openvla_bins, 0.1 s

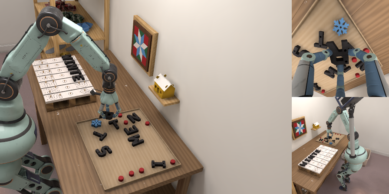R -194 90 1520, -9 81 58, 69 -36 62, 42, tips 0 -30 147, 25 15 147, -24 14 146. Base. Camera 1077, 9 -81 -58

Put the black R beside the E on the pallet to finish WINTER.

117 113 140 129 121 122 49 128 128 128 128 128 128 128 128 128 128 128 128
